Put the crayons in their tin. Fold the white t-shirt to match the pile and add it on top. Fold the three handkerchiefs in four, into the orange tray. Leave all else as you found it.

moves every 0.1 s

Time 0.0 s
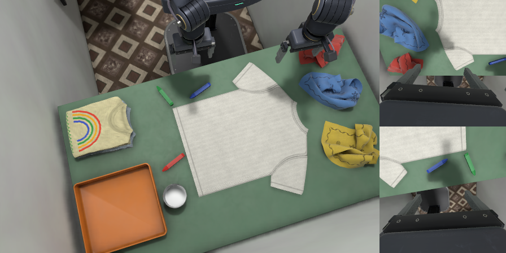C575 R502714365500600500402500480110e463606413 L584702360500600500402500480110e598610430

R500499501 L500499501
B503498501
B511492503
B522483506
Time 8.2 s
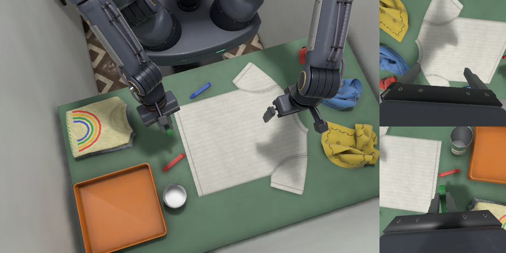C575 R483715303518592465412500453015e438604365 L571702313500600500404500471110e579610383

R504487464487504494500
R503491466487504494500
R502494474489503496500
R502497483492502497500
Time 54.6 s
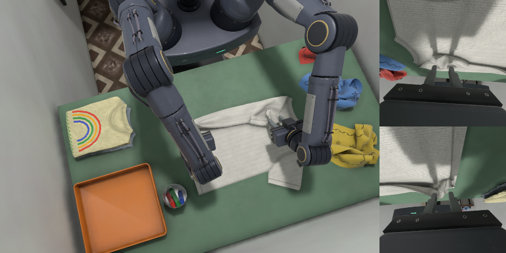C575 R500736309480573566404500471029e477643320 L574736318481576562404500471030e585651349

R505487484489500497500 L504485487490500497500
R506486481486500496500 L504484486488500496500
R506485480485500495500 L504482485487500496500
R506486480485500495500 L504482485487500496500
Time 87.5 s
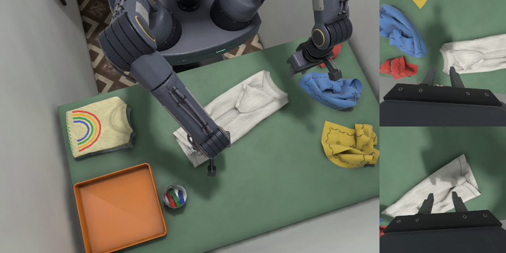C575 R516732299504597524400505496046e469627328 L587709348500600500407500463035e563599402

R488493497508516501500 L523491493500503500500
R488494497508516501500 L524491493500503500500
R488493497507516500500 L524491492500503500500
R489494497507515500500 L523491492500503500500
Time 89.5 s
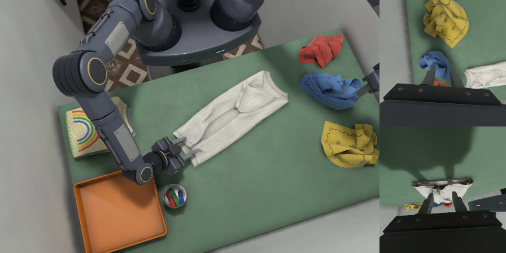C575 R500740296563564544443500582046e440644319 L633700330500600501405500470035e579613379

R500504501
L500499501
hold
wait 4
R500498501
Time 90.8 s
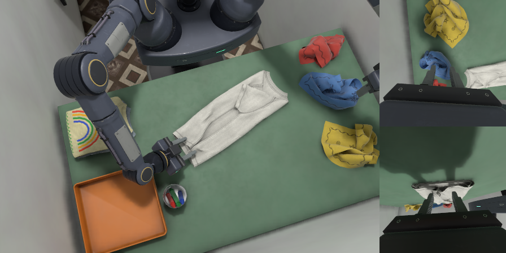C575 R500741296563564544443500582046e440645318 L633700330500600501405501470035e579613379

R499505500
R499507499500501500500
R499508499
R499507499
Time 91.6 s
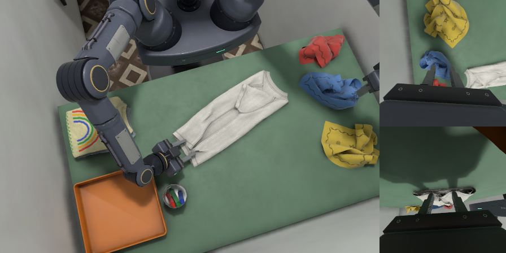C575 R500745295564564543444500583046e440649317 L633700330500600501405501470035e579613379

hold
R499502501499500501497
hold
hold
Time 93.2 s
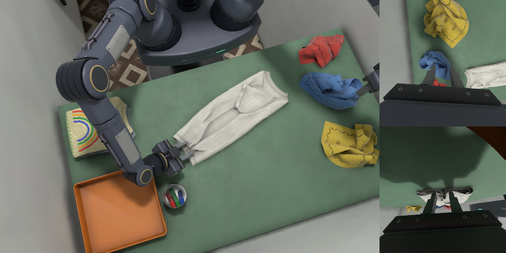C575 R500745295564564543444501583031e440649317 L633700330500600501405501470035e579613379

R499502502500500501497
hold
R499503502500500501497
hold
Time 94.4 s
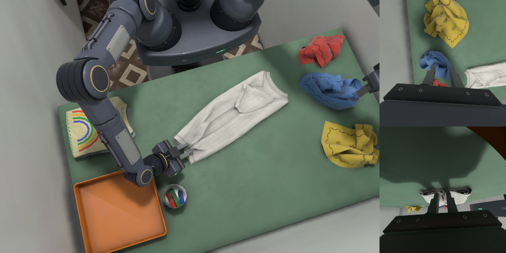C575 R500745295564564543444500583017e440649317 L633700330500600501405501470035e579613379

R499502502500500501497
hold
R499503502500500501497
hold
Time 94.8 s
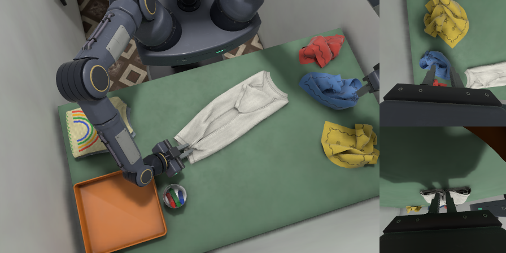C575 R500745295564564543444500583014e440648317 L633700330500600501405501470035e579613379

R499503502500500501497
hold
R499502502500499501497
hold
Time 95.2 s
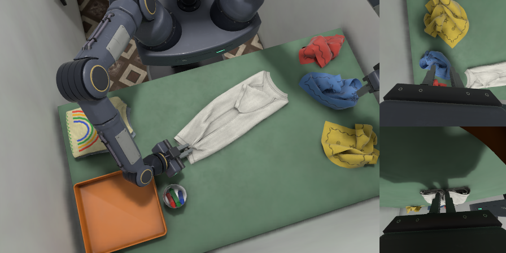C575 R500745295564564543444500583011e440649317 L633700330500600501405501470035e579613379

R499503502500500500497
hold
hold
hold
R499503502500500501497
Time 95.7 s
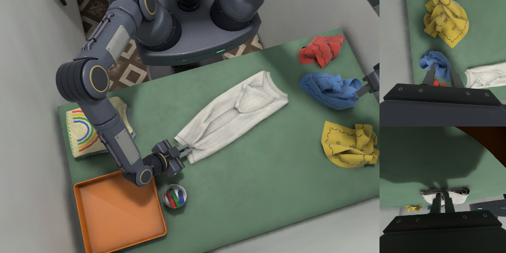C575 R500745295564563543444500583009e440649317 L633700330500600501405501470035e579613379

R499503502500500501507
R500502501499500501507
hold
hold
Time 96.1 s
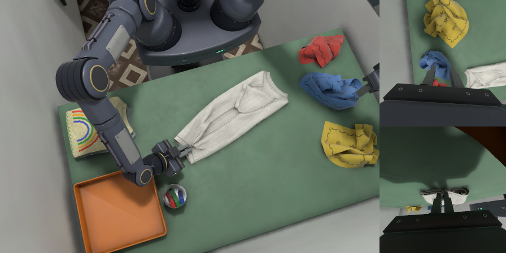C575 R500745295564564543444500583006e440649317 L633700330500600501405501470035e579613379

hold
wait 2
R501499502499500502492
R502494503498500504500
R504486504496500505497
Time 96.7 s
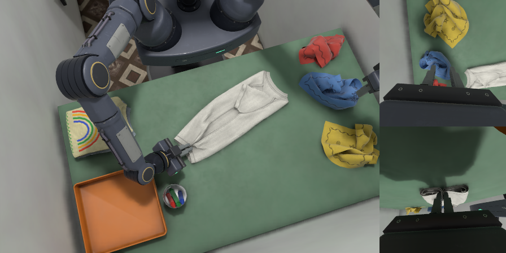C575 R500743295562567541444500583005e441646318 L633700330500600501405501470035e579613379

R505479505495500507500
R507475507494500509500
R509474507494500510500
R510473508494499510500
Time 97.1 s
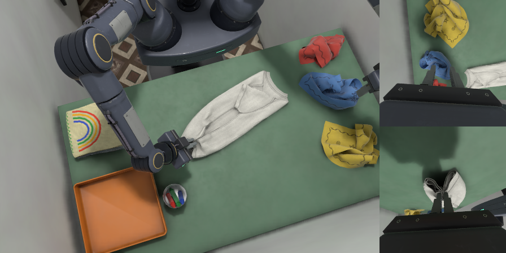C575 R504732298552578535444500583005e446632325 L633700330500600501405501470035e579613379

R511474510494499510500
R513475511493500509500
R513477511494500509500
R515478512494500509500
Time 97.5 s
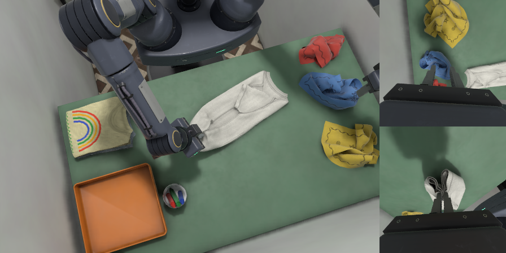C575 R510722302540588527444500583005e452620335 L633700330500600501405501470035e579613379

R516479512494500510500
R517480513494500510500
R518481514494500509500
R518483515494500509500
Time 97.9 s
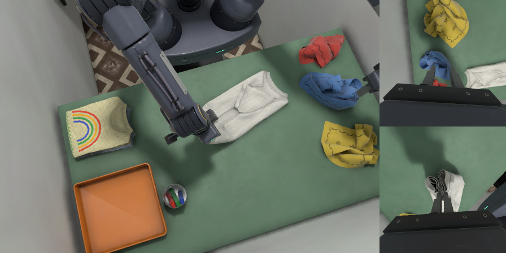C575 R516715307528594519444500583005e460612344 L634700330500600501405501470035e579613379

R519484516494499509500
R520487516494500509500
R521488516494500509500
R521490517493500510500
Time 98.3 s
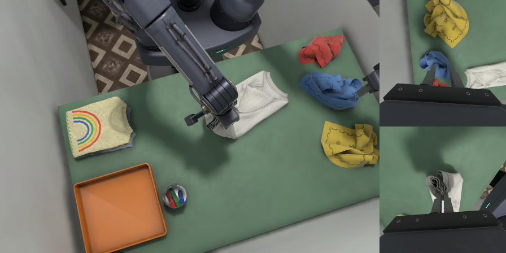C575 R527708315513599509444500583005e468607353 L634700330500600501405501470035e579613379

R521492517493500510500
R521494517494500509500
R522495517494500509500
R520498517494500509500
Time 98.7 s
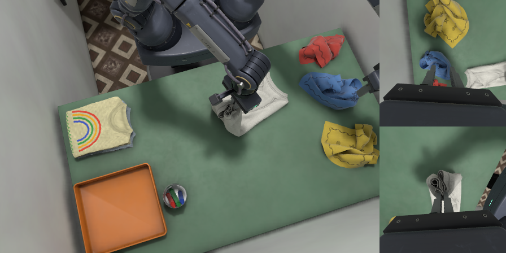C575 R536706323498600499444500583005e480606360 L634700330500600501405501470035e579613379

R518499515494500508500e524504509
R513499511496500506500
R507499507498500503500
R502500503
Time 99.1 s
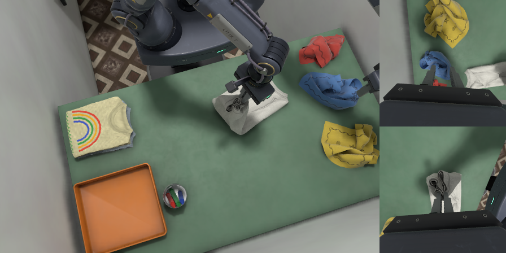C575 R542706327490599493444500583005e488608364 L634700330500600501405500470035e579613379

R500499501
R499499501500500500500
hold
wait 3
R498500500
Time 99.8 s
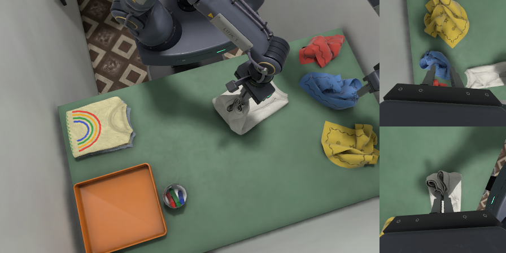C575 R542706327490599493444500583005e488608364 L634700330500600501405500470035e579613379

hold
hold
hold
R501500502499500502500
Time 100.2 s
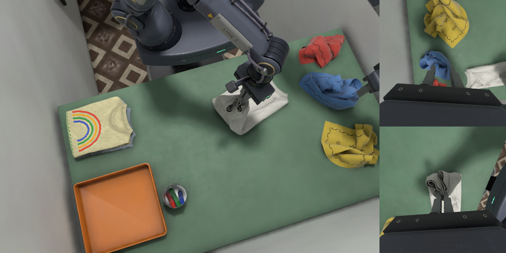C575 R542706327490599493444500583005e488608364 L634700330500600501405500470035e579613379

R504501504498500503500
R508503508496500506500
R512504511494500508500
R515505512493499510500
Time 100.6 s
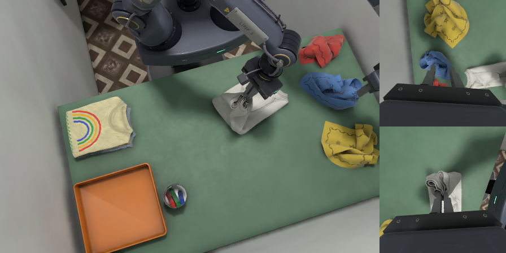C575 R546707330480597486444500583005e495610367 L634700330500600501405501470035e579613379

R515507513492500511500
R515509513492500512500
R515511513492500513500
R514513512491500513500
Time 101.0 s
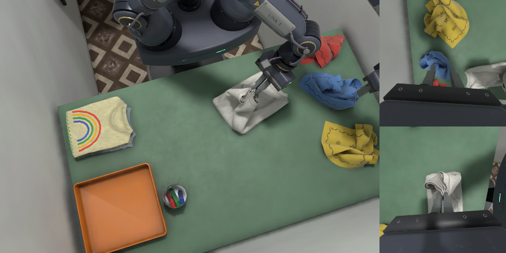C575 R553711335464590476444500583005e511618375 L634700330500600501405500470035e579613379

R513514511491500512500
R511515510493500511500
R510517509494500510500
R509519508494500509500
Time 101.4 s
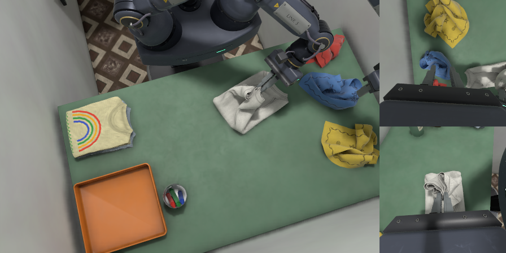C575 R558718339449579466444500583005e524631381 L634700330500600501405501470035e579613379

R508519508494499507500
R509518508495499506500
R509518508496500506500
R509517508497500505500
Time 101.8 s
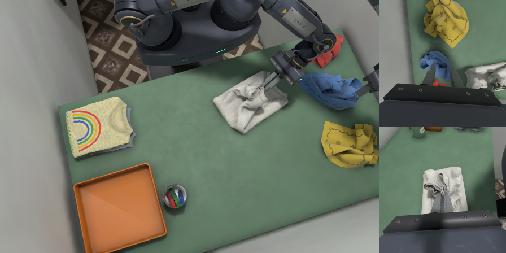C575 R563727343441570460444500583005e533644385 L634700330500600501405501470035e579613379

R509513508498500503500
R506509506499500502500
R503505504499500501500
R501503502
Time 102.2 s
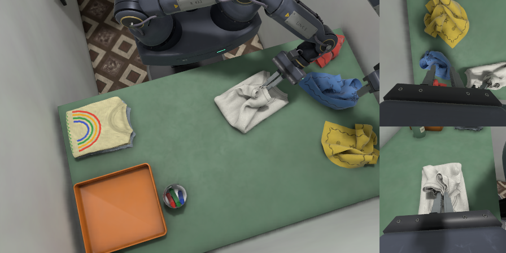C575 R566731345439567458444500583005e536652387 L634700330500600501405500470035e579613379

hold
hold
hold
R500500502
R502501503
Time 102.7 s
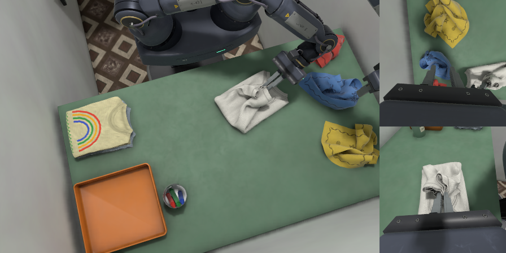C575 R566732345439567458444500583005e537652387 L634700330500600501405500470035e579613379

R505502504
R507504506
R510505507
R511506507
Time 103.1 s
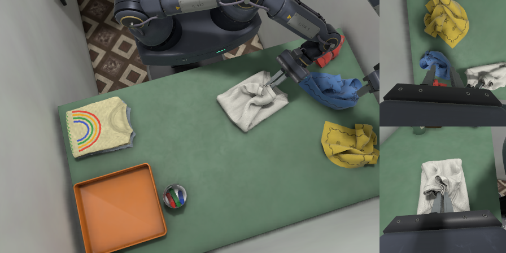C575 R571734348439567458444500583005e538657388 L634700330500600501405500470035e579613379

R510506507
R508505506
R506503505
R503501504
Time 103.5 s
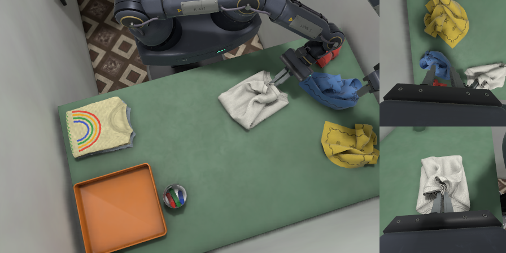C575 R574736350439567458444500583005e540664388 L634700330500600501405500470035e579613379

R501500502
hold
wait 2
R498499501500500500535
R499499501
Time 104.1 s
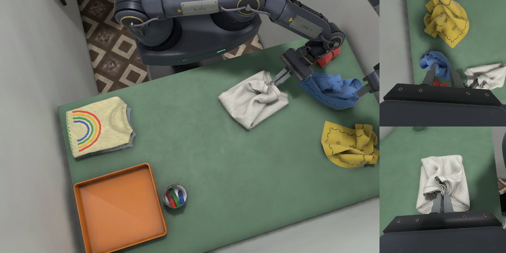C575 R575736350439567458444500583005e540664388 L634700330500600501405500470035e579613379

hold
hold
hold
hold
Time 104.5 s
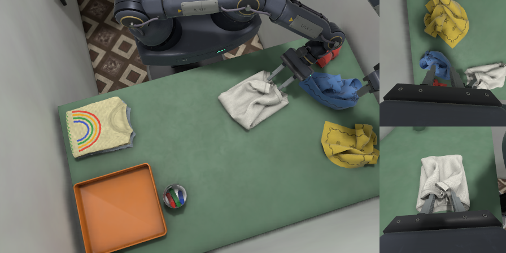C575 R575736350439567458444500583040e540665388 L634700330500600501405500470035e579613379

hold
R499500501
R500500502e501504495
R501499502
R502498502
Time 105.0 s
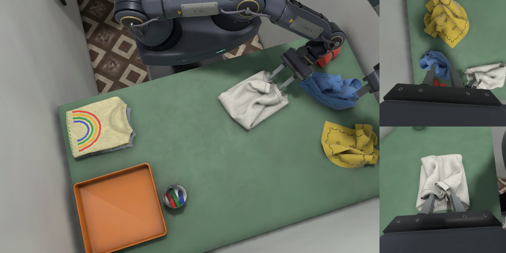C575 R575736351439567458444500583040e540665387 L634700330500600501405500470035e579613379

R503498504
R504498505
R505495505501500499500
R506493505502500497500
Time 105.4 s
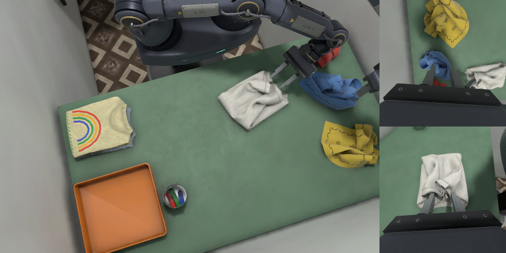C575 R578735352439568459444500583040e540668387 L634700330500600501405500470035e579613379

R505489505504500494500
R505485505506500490500
R505481505508500488500
R505479505509500486500
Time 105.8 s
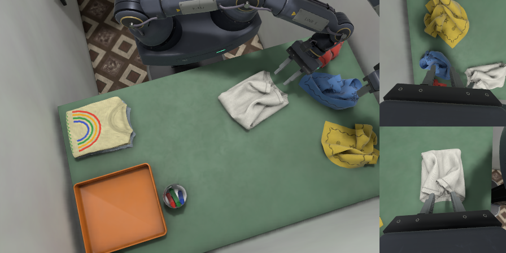C575 R580729354449578465444500583040e538656386 L634700330500600501405500470035e579613379

R504480504509500487500
R504482504508500488500
R503487503506501491500
R501492502503501495500
